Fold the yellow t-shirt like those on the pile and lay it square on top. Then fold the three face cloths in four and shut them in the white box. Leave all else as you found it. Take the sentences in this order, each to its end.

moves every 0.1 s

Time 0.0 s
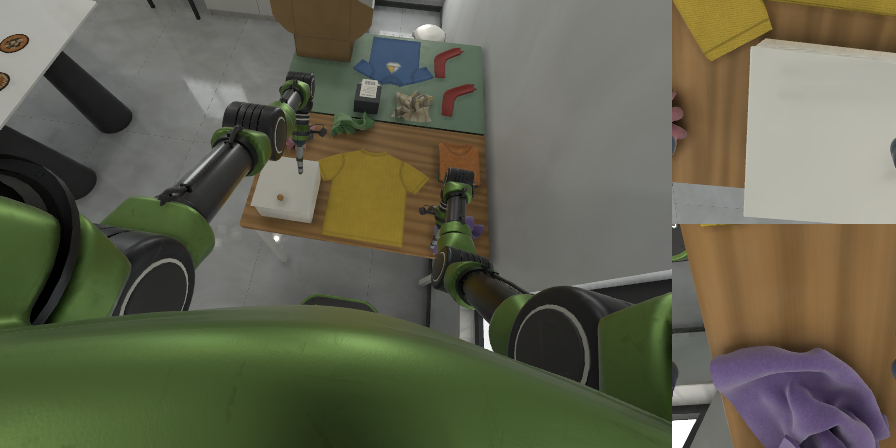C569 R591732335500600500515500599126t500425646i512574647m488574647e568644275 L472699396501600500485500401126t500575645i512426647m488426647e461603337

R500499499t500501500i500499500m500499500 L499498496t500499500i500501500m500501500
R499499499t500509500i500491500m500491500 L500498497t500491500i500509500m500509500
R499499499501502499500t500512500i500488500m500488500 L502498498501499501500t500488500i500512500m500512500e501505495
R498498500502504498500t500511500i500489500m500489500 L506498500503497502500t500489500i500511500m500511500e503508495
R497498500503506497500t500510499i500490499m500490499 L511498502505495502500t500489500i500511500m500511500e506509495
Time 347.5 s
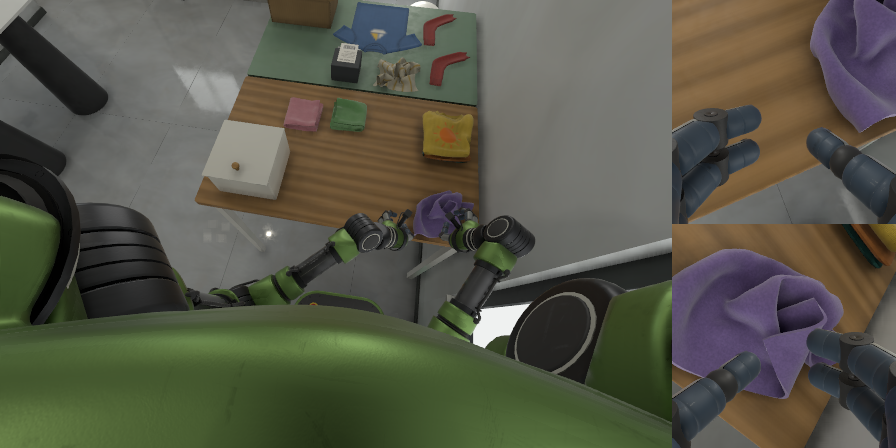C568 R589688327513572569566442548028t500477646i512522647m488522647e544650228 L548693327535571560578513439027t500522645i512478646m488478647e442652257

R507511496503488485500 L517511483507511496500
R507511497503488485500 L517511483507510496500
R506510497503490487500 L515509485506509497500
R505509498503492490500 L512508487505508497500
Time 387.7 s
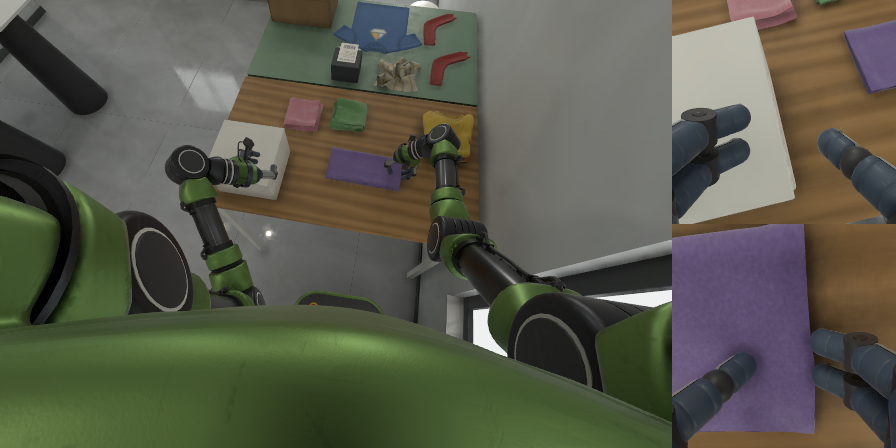C569 R558710383493600506598508480032t500475646i512524647m488524646e566634294 L448660361521569569589515457040t500529646i512472646m488472647e450651255

R500503499500499500500 L498499498
R500501499
hold
Rm500500501
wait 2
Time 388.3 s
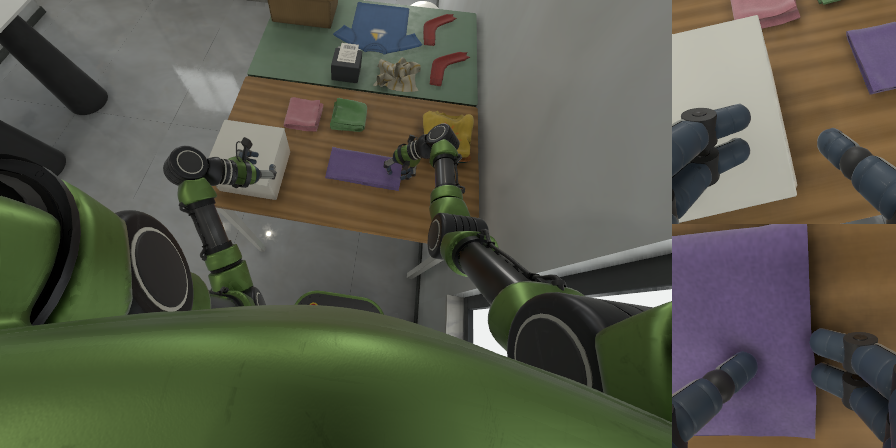C569 R558710384493600506598508481032t500475646i512524647m488524647e567633295 L447660361521569569589515458040t500529646i512472646m488472647e450651255

R499501499t500505500i500495500m500495500
R497501500
R496501500t500505500m500495500
R496501500t500505500i500495500m500495500
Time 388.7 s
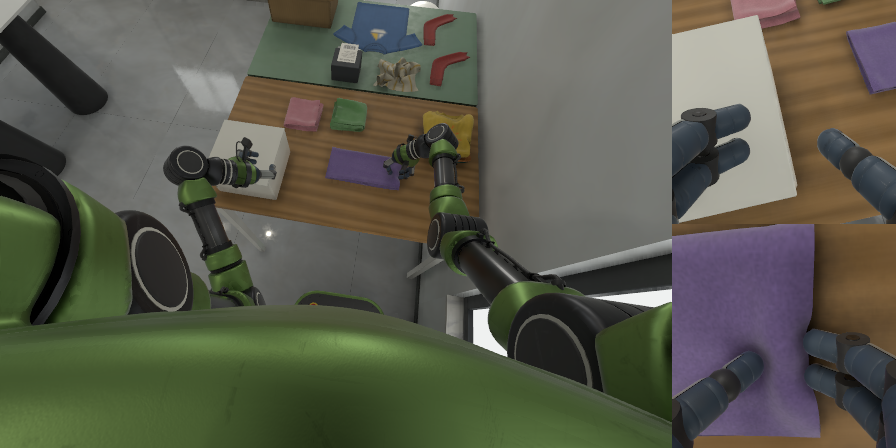C569 R557710384493600506598508481023t500480645i512520647m488519646e566633295 L447660361521569569589515458040t500529646i512472646m488472647e450651255

R496501499t500505500i500495500m500495500
R496501499t500505500i500495500m500495500
R496501499t500505500i500495500m500495500
R496501500t500505500i500495500m500495500
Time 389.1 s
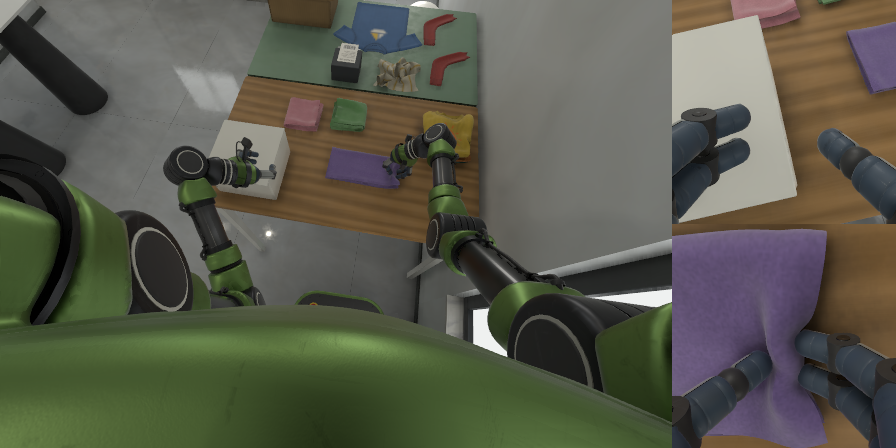C569 R556710384493600506598508481013t500485645i512515647m488515647e566633295 L448660361521569569589515458040t500529646i512472646m488472647e450651255

Rt500505500i500495500m500495500
R497501499t500505500i500494500m500494500
Rt500501500i500494500m500493499
Ri500493500m500498499
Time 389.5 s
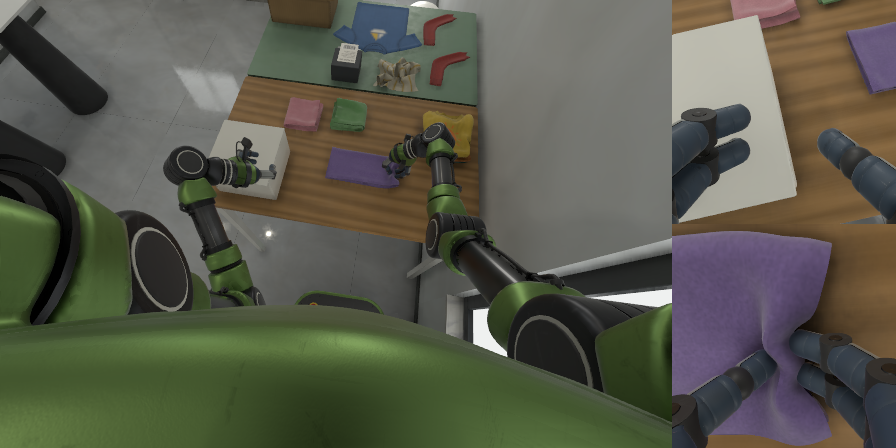C569 R555710385493600506598508481009t500486646i512511648m488514648e565633296 L447660362521569569589515458040t500529646i512472646m488472647e450651256

R499502499i500492499
Ri500491498
Ri500491498
Rt500507497i500492496m500493497
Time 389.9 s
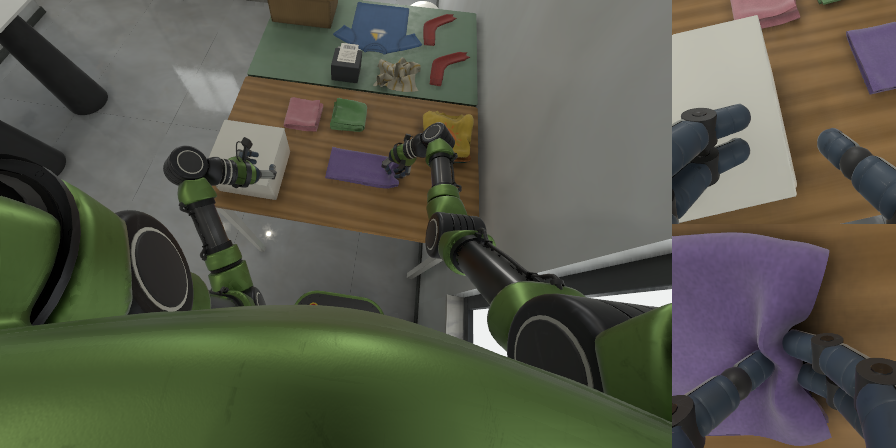C569 R555710385493600506598508481009t500485646i512507648m488515647e565633296 L447660361521569569589515458040t500529646i512472646m488472647e450651256

Rt500519491i500483491m500483493
Rt500529483i500475485m500475488
Rt500531481i500474485m500474487
hold
Rt500529483i500476486m500477488
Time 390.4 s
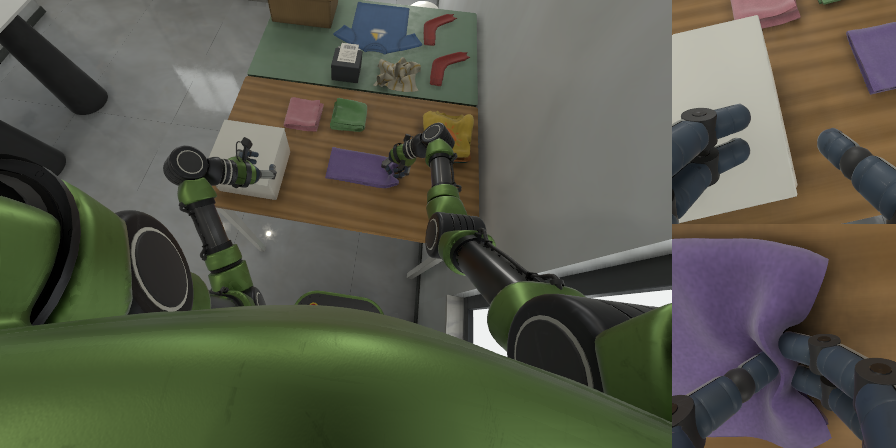C569 R555711385493600506598508481002t500489644i512505646m488510646e565633295 L448660361521569569589515458040t500529646i512472646m488472647e450651255

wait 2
R500498498
R499495498501500499500
R497490498502500499500
R494484499503500499500
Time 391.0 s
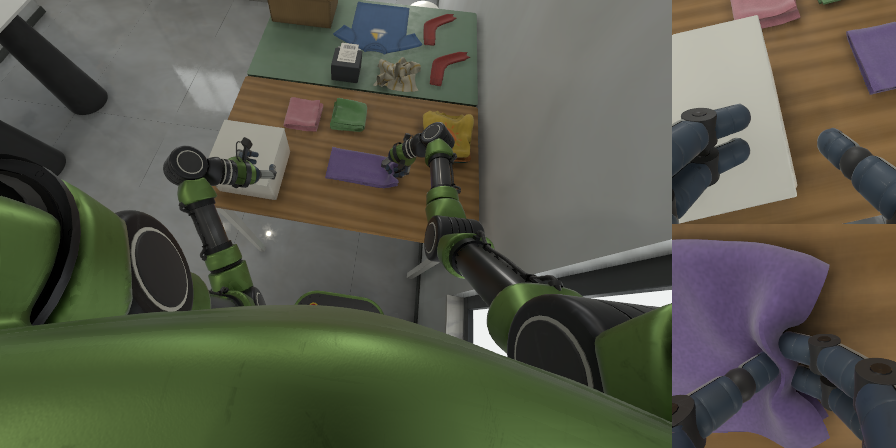C569 R554709384494600507598507481001t500489644i512505646m488510646e565634294 L447660361521569569589515458040t500529646i512472646m488472647e450651255

R491478499503500499500
R488474500504500499500
R485473501505500498500
R483474502506500497500
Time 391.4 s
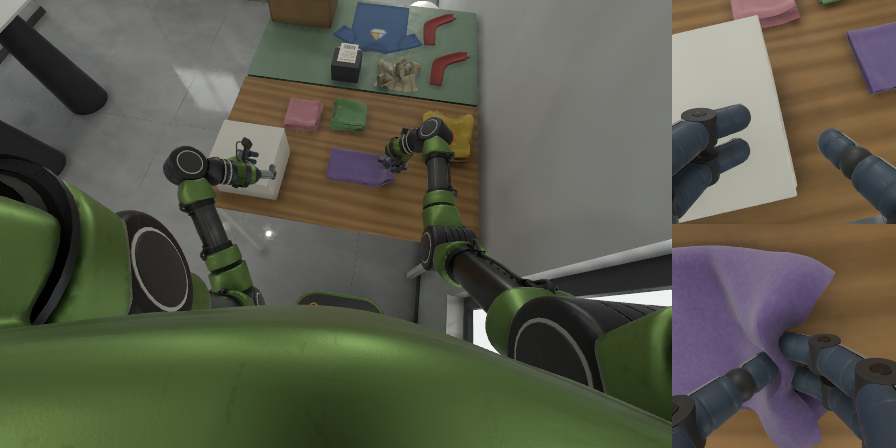C569 R550700385496599512598506481001t500489644i512505646m488510646e563637289 L447660361521569569589515458040t500529646i512472646m488472647e450651255

R480475503506499495500
R479477503506499495500
R478479503506499494500
R477482503505500493500
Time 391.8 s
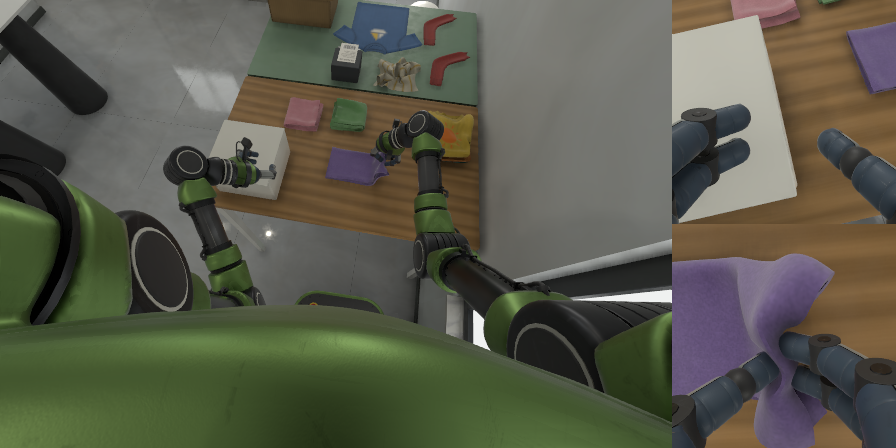C569 R543692386502598519598501483001t500489644i512505646m488510646e559639286 L448660361521569569589515458040t500529646i512472646m488472647e450651255

R476485503504500492500
R476487504504500491500
R477489503504500491500
R477490503504500491500
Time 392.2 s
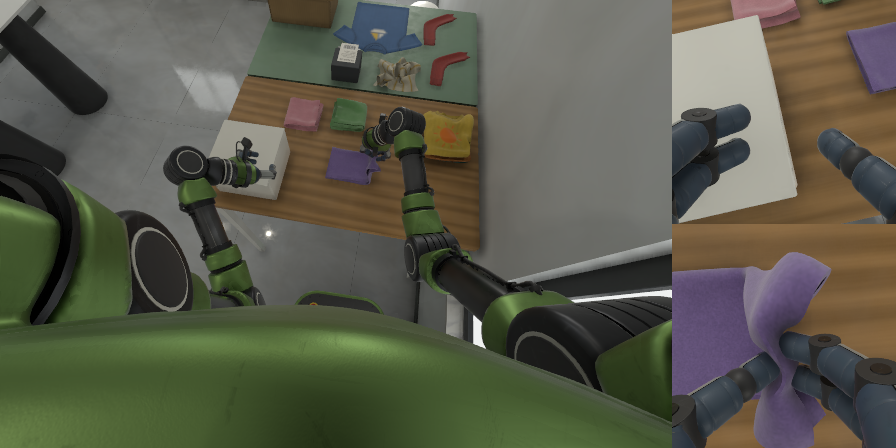C569 R535688388513596524598491482001t500490644i512505646m488510646e554639286 L448660361521569569589515458040t500529646i512472646m488472647e450651255

R480493503503500491500
R484495502502500493500
R489498501502500495500
R494499500
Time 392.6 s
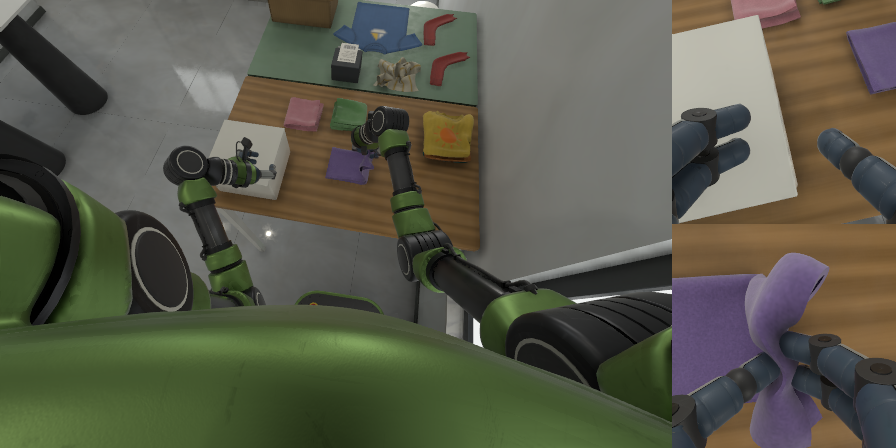C569 R529686389521594527597484482001t500490643i512505647m488510646e550639286 L448660361521569569589515458040t500529646i512472646m488472647e450651255

R497499499
R500499499500499499500
R500499499
hold
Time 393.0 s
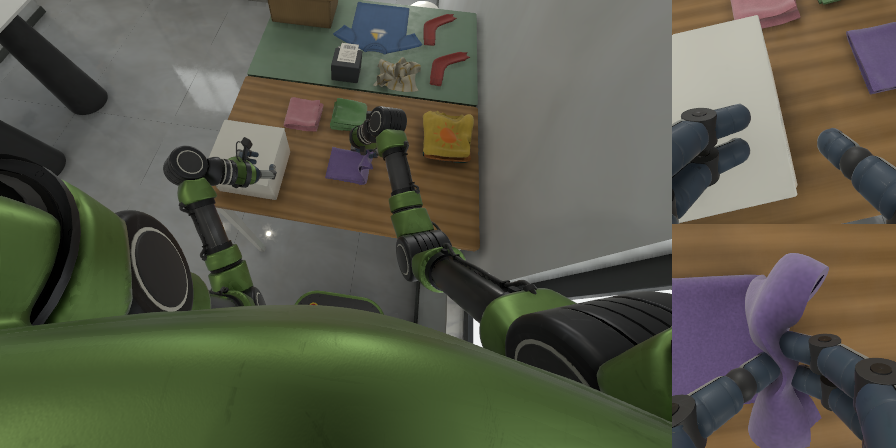C569 R529686389522594527597483482001t500490643i512505647m488510646e550639286 L448660361521569569589515458040t500529646i512472646m488472647e450651255

R500499499500500500500
R500499499
R498499499
R495500500501500499500
R490501501502500497500
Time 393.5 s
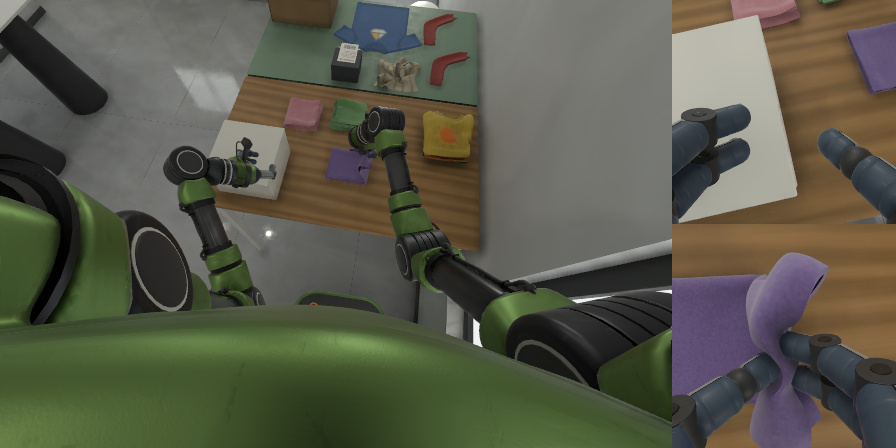C569 R528687389522594527597482482001t500490643i512505647m488510646e549639287 L448660361521569569589515458040t500529646i512472646m488472647e450651255

R485502502502500495500
R479504502503501493500
R476506503503501492500
R474509503504501492500
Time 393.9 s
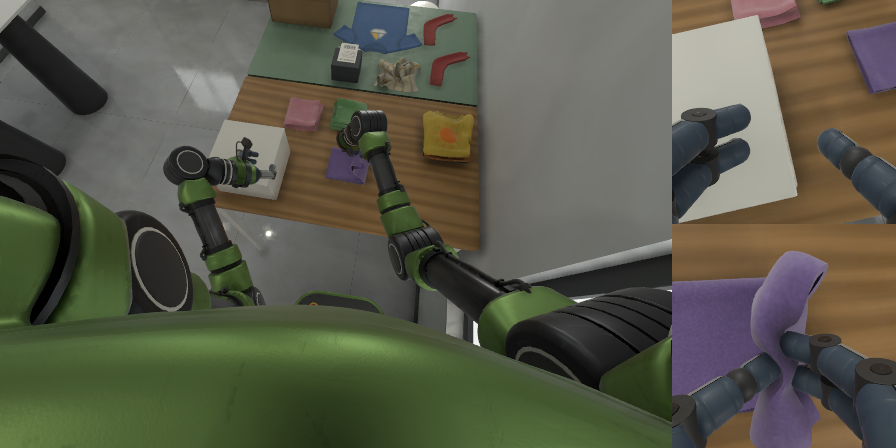C569 R520688391530591530595475480001t500490643i512506647m488510646e545638287 L448660361521569569589515458040t500529646i512472646m488472647e450651255

R475511503504500492500t500527484
R476514503504500493500
R478516503504500493500
R480518502503501493500
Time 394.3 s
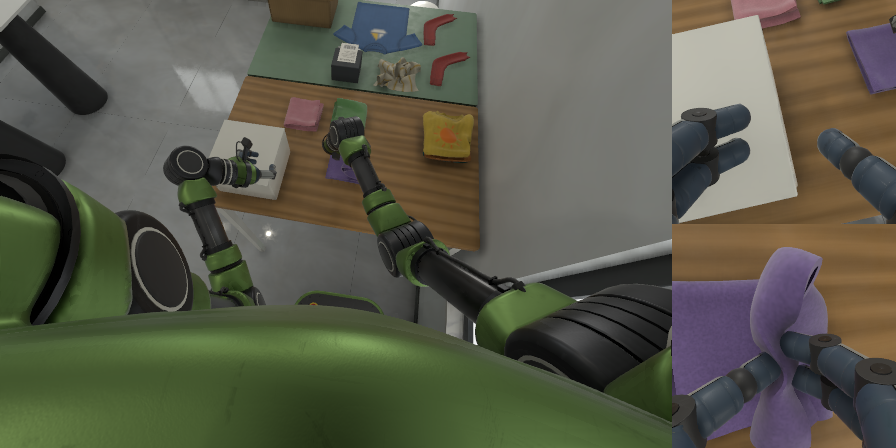C569 R512694392539586533592467478001t500490643i512506647m488511646e540635289 L448660361521569569589515458040t500529646i512472646m488472647e450651255

R481519502503500493500
R482520502504500493500
R484521501504500494500
R487519501503500495500
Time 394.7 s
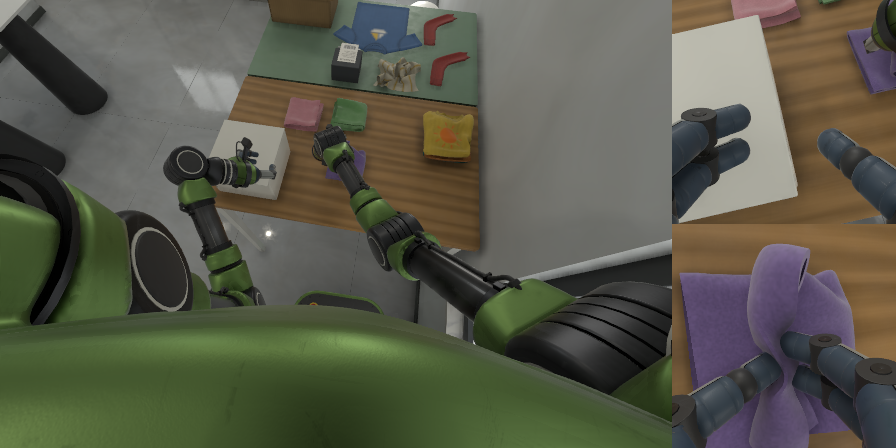C569 R506701393546581536589460476001t500490643i512506647m488511646e534632292 L448660361521569569589515458040t500529646i512472646m488472647e450651255

R490516500502500496500
R494511500
R497507500502500499500
hold
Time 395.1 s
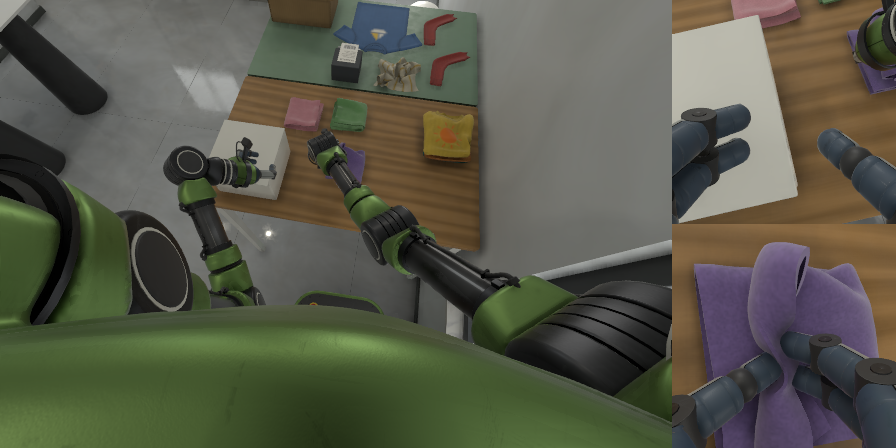C569 R504705394548579538587458475001t500490643i512506647m488511646e531629295 L448660361521569569589515458040t500529646i512472646m488472647e450651255

hold
hold
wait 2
R502499498
hold
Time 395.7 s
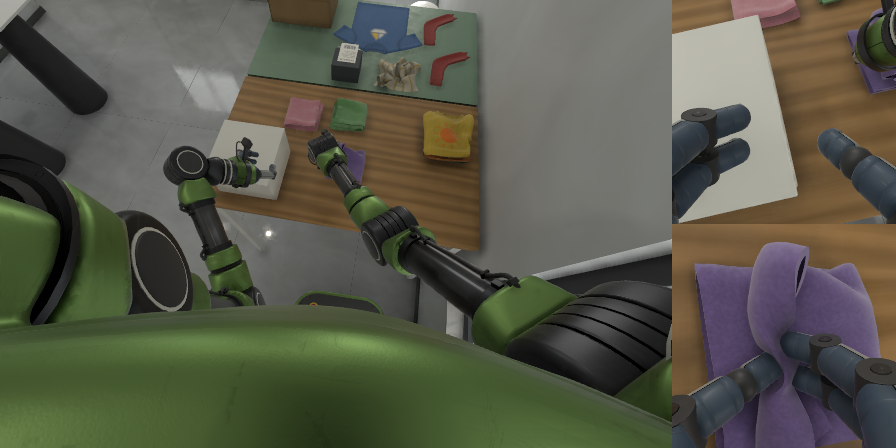C569 R504705394548579538587458475001t500490643i512506647m488511646e531629295 L448660361521569569589515458040t500529646i512472646m488472647e450651255

hold
hold
R499500499499500502500
R496500499498499505500t500521488i500481489m500482491
R494500499497499507500t500504497i500499496m500497497
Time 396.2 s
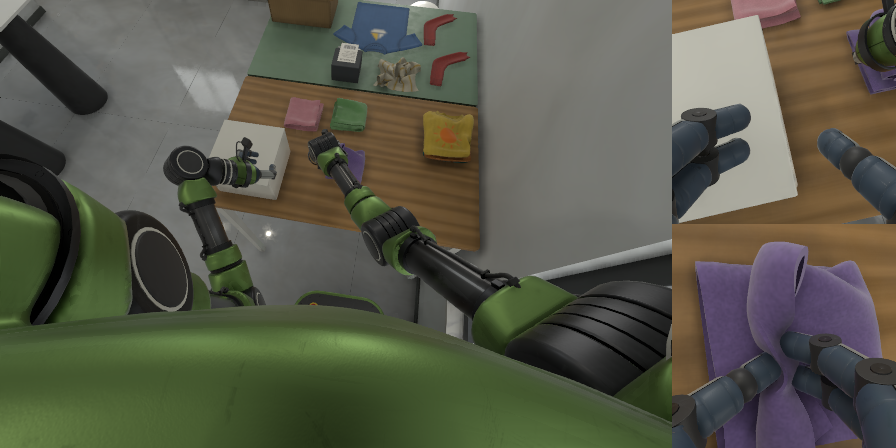C569 R503705394546580538588460476001t500490643i512506647m488511646e531629295 L448660361521569569589515458040t500529646i512472646m488472647e450651255

R493500500497499508500t500487502i500516499m500512500
R492500500498499508500t500482503i500520500m500514501
R492499501498499507500t500481502i500520500m500513500
R491499501498499507500t500489501i500511500
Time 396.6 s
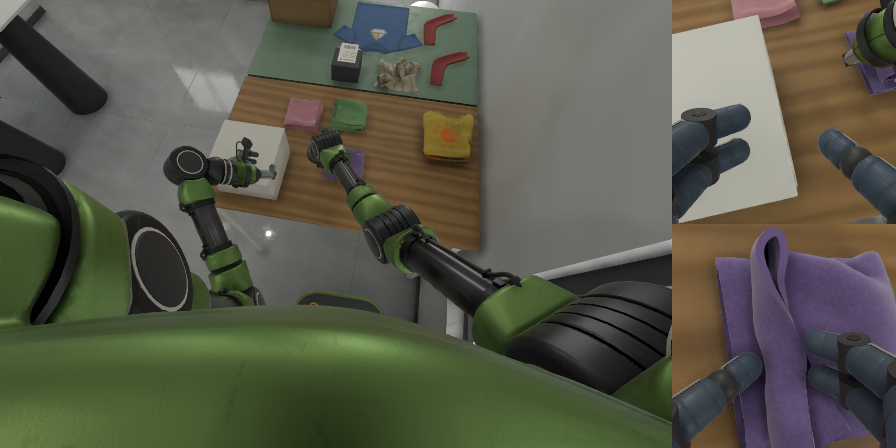C569 R500706394538585535592468478031t500475645i512523646m488524647e532629295 L448660361521569569589515458040t500529646i512472646m488472647e450651255

R491498502497499508500t500497500i500503500m500503500
R491499501497499508500t500501500
R490498501497499508500t500502500m500499500
R490499500498499508500
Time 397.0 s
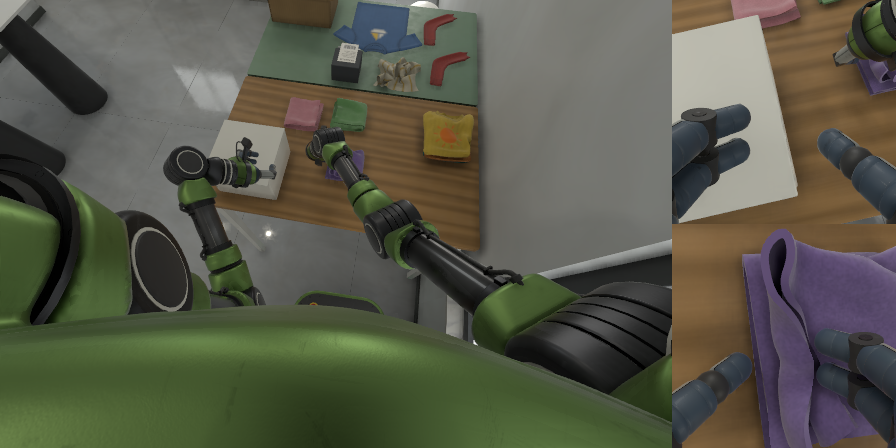C569 R496706395530590533595475480038t500472645i512526646m488527647e532627298 L448660361521569569589515458040t500529646i512472646m488472647e450651255

R490498501498499508500m500499500
R491498501498499508500
R491498501498499507500
R492498501498499507500
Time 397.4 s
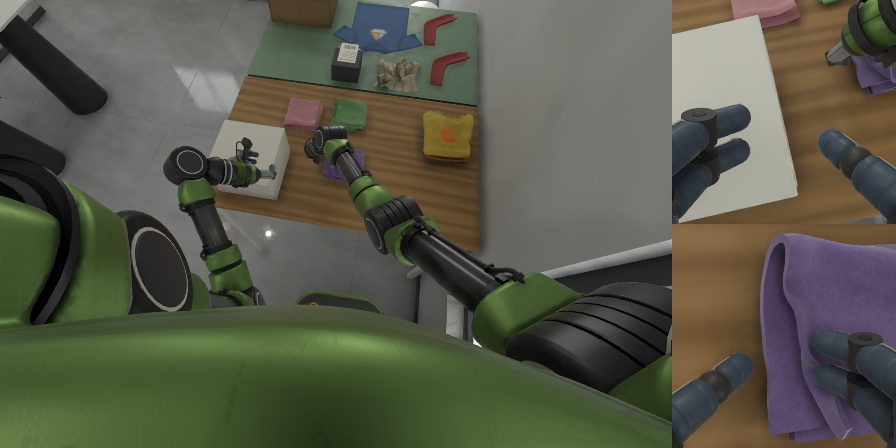C569 R493706395521593530597484482037t500473645i512526646m488526647e532625300 L448660361521569569589515458040t500529646i512472646m488472647e450651255

R492498501498499506500
R493499500
R492499500499500502500
R492499500
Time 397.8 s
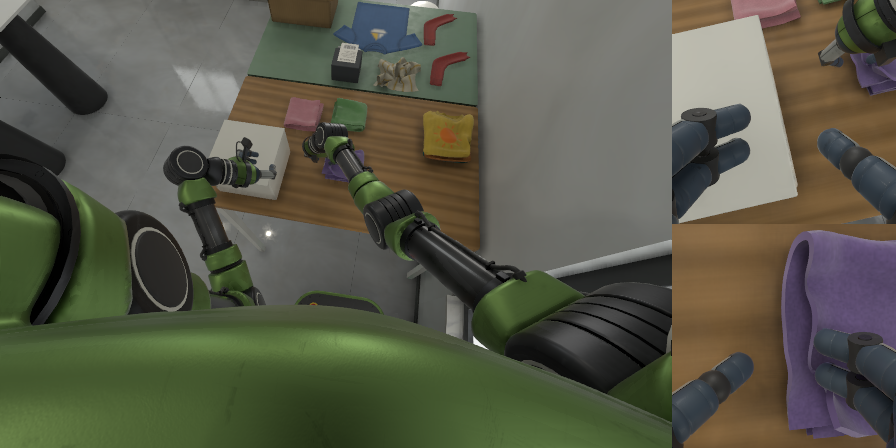C569 R489706396516594529598489483037t500473645i512526646m488526647e531623302 L448660361521569569589515458040t500529646i512472646m488472647e450651255

R492499500
R494498499
R494494499
R494489498
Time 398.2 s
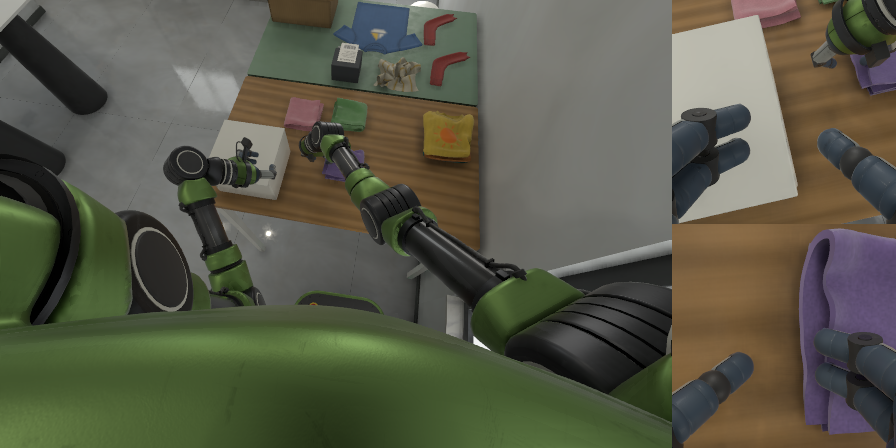C569 R487705396516595528598489483037t500473645i512526646m488526647e529621303 L448660361521569569589515458040t500529646i512472646m488472647e450651255

R493484497
R494477495501500501500
R496473493501499502500
R502471491502499503500
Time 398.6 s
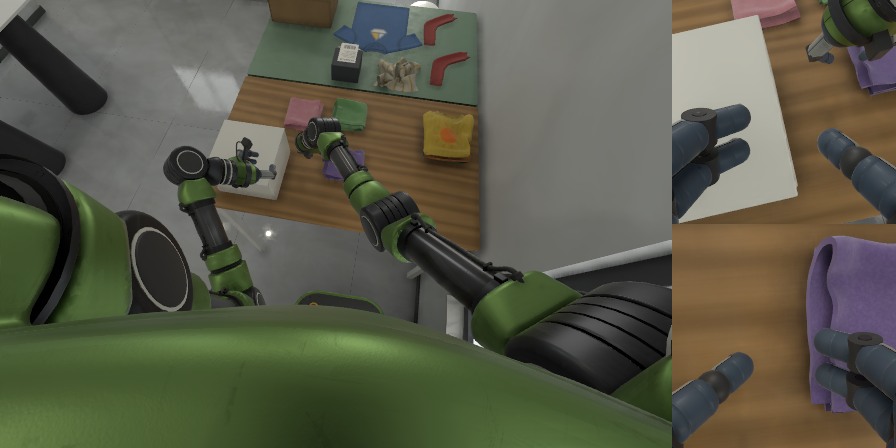C569 R484698395515594529598490483036t500473645i512526646m488526647e530625300 L448660361521569569589515458040t500529646i512472646m488472647e450651255

R507471490503499504500
R511474489503500504500
R512478490503499504500
R511485492
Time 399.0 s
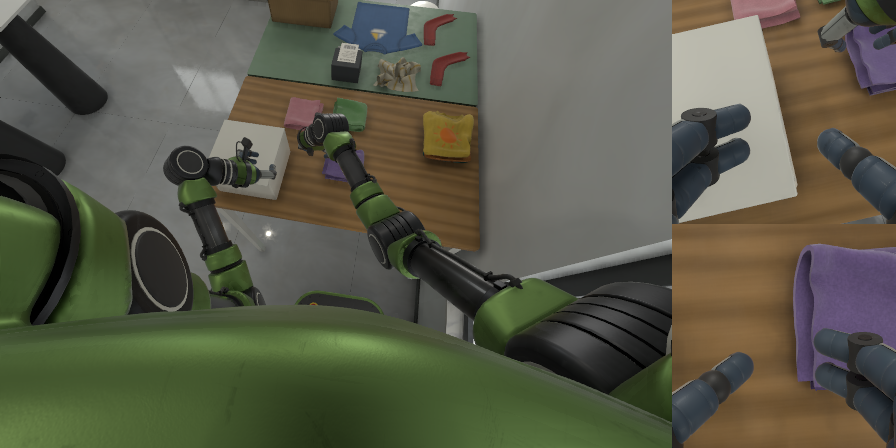C569 R487689392510594533599495484036t500473645i512526646m488526647e535632292 L448660361521569569589515458040t500529646i512472646m488472647e450651255

R509491494501500502500
hold
hold
R501498499
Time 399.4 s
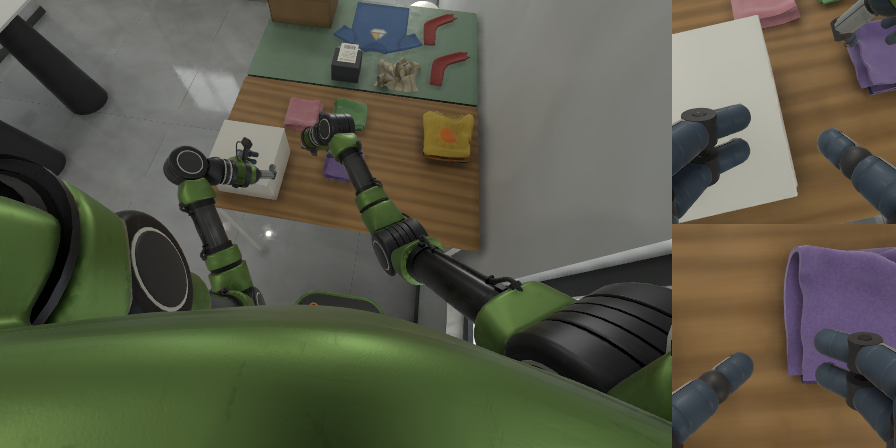C569 R489687391508594533599497484036t500473645i512526646m488526647e537634290 L448660361521569569589515458040t500529646i512472646m488472647e450651255

hold
hold
R500497498501499500500t500496500i500505500m500505500 L500499498
R500494496501498500500t500488500i500512500m500512500 L498499498
